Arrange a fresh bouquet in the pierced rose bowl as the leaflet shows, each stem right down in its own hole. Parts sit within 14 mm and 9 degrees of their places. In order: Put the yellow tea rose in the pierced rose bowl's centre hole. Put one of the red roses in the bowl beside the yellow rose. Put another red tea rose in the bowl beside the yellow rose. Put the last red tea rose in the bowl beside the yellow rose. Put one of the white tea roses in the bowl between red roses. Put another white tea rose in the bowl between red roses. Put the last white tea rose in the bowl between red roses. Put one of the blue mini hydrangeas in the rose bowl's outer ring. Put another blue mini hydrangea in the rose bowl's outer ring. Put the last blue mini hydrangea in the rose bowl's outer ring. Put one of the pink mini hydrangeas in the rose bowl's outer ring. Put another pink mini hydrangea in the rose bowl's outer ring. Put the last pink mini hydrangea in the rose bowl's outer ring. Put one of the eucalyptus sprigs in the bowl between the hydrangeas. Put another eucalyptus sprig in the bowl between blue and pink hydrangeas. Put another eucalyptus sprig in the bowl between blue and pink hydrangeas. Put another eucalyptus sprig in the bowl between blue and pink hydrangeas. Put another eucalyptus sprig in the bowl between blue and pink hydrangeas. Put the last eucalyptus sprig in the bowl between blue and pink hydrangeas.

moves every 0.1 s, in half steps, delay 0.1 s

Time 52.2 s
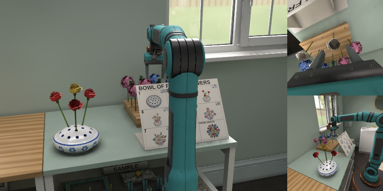C517 R512599642497598519401499488068

hold
hold
hold
R500518502500500500507
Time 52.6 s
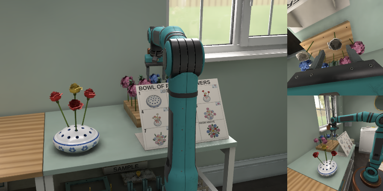C517 R513600642498598520401500488068

R500538504
R499564510
R497578512
R497572512
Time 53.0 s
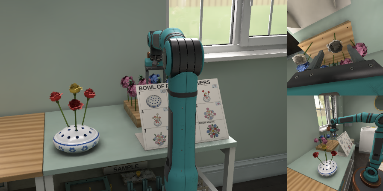C517 R512609644498598520401500488075

R497556508
R500530504
hold
hold
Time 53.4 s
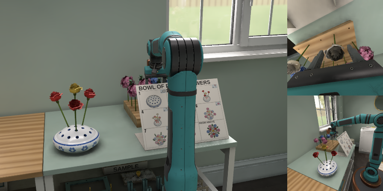C517 R512616646498598520401500488075

hold
R500500498500500500478
hold
hold
hold
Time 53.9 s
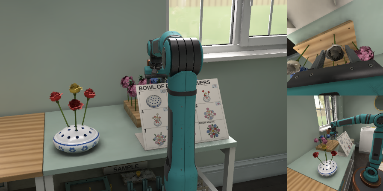C517 R512616646498598520401500488056

R500498498
R500484498
R500466498
R500446496
R500434496
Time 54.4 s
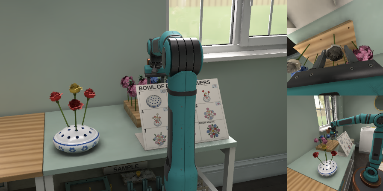C517 R512614646498598520401500488056

R495426493
R487424486
R467430468502498498500
R448440448502498496500
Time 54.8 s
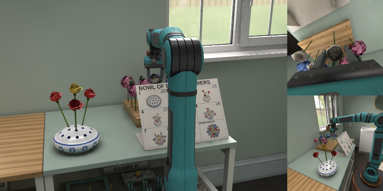C517 R511600644498598520401500488056

R426452429503500494500
R414462417503500494500
R406472412503500494500
R402476408505500495500
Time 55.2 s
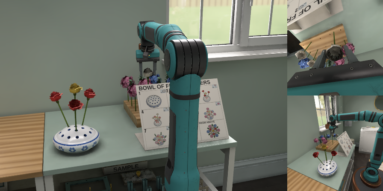C517 R501592635501598521401503488056

R402480410505500495500
R402482408505500495500
R402484408503498494500
R402484408503498494500
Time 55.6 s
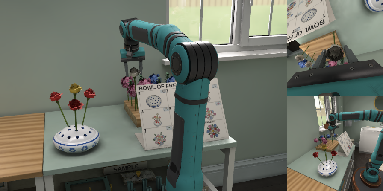C517 R482588618505597525401508488056

R402484408503498494500
R401486407502500496500
R401486407502500496500
R400486409503500494500
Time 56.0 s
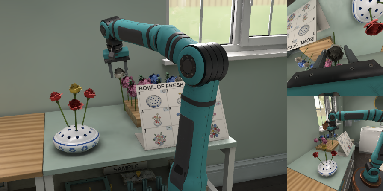C517 R467585604508596527401512488056

R400486409503500494500
R400488409503498494500
R398490409502498496500
R396492411502498496500
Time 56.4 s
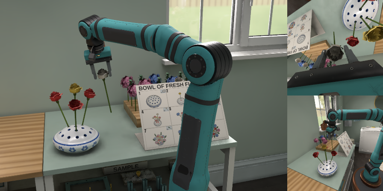C517 R451583589512595529402516488056

R394494414505500495500
R391496420505500495500
R386502427505500495500
R381506437504498497500
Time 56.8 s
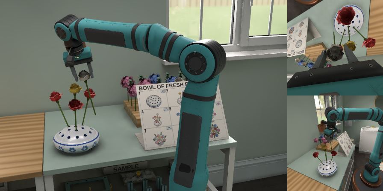C517 R431581573515593533403520488056

R379514451504498497500
R383524464
R404536476502500498500
R431546487502500498500
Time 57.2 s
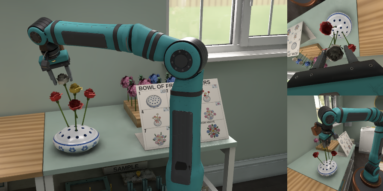C517 R410583565517592535403522488056

R464546496
R486540500
R500524500
hold
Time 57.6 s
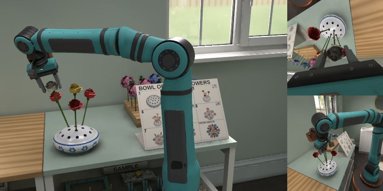C517 R403591565518592536403523488056

R502502498
hold
hold
R504514500
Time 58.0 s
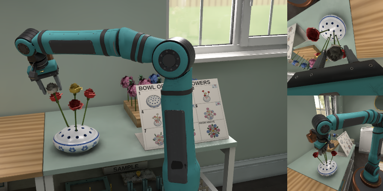C517 R403591565517592536403523488056

R508526503
R509538505
R511540505
R511546505
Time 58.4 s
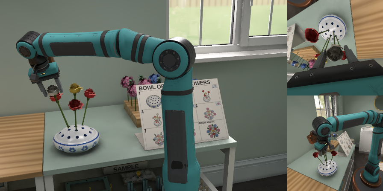C517 R404596566517592536403523488056

R513552508
R511550507
R511542507500500502500
R508530503
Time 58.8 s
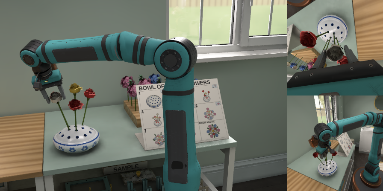C517 R406604568517592536403523488056

R506520501
hold
R502504498
hold
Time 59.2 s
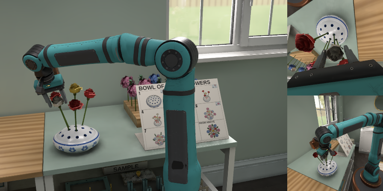C517 R407607568517592536403522488056

hold
R502504498500500500512
hold
hold
hold
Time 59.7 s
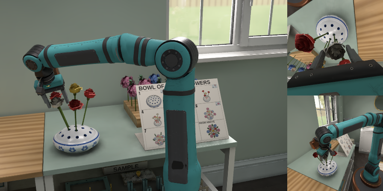C517 R407607568517592536403522488068

R498490496
R495476491
R494454487
R494434485
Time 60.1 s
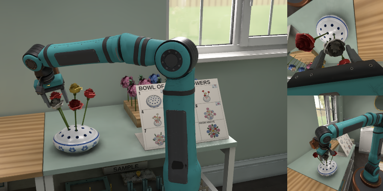C517 R406605568517592536403522488068

R507422491
R526418499500498502500
R557422513498498504500
R583428527497496506500
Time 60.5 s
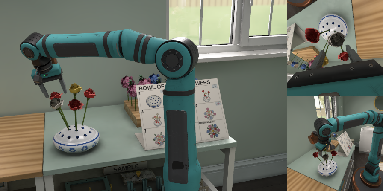C517 R408592567516592536403522487068

R604440538495496505500
R613452546497496506500
R616466553497496506500
R617480556497496506500
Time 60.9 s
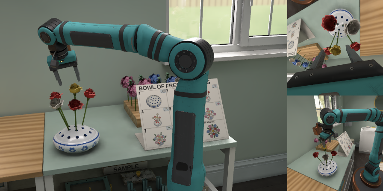C517 R425582574512593534403518485068

R618492561
R617500564497498504500
R617504565497498504500
R616508567497496504500
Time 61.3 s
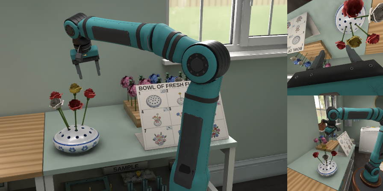C517 R445580585508595532403514482068

R616510568497496504500
R615512569498496502500
R615512568498498502500
R615512568498498502500
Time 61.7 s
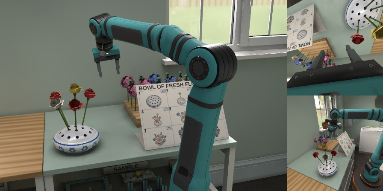C517 R465582597505595529403512480068

R616514569497498504500
R616514570497498503500
R616514570497496503500
R613514570498496502500
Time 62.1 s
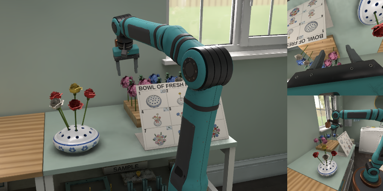C517 R484584609502596527403509478068

R615514571498496502500
R615516571498498501500
R617516570498498501500
R616514570498498501500
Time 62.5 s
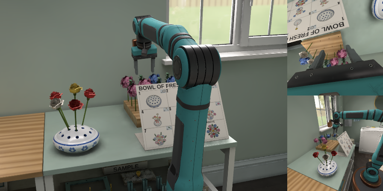C517 R504586621500597525403506476068

R616514571498498501500
R614514571497498503500
R616518572495498503500
R613518572495496503500
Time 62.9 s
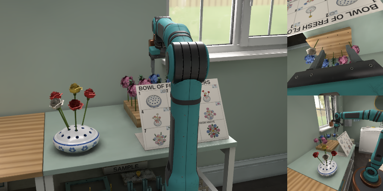C517 R523588633497597523403504474068

R615522573
R613526571498496501500
R604534567498498501500
R590542562498498501500
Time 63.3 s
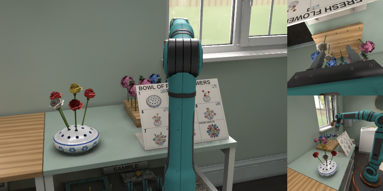C517 R540591644496598520404501472068

R567546549
R541542531
R518530516500500500500
R505518506
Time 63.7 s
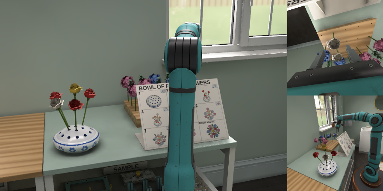C517 R553599654494598519404500471068

hold
R501502498
hold
hold
R498516501500500500508
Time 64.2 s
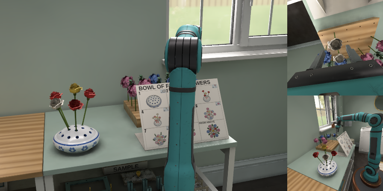C517 R554600655494598519404500471068

R496536507
R494564513
R493578515
R495572511
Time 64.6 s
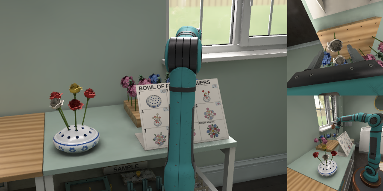C517 R553607656494598519404500471076

R496554507
R497530503
hold
hold
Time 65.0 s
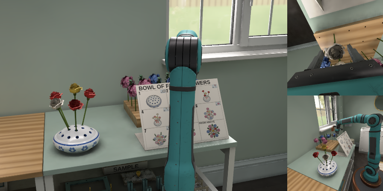C517 R553616658494598519404500471076

hold
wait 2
R501500498500500500478
hold
hold
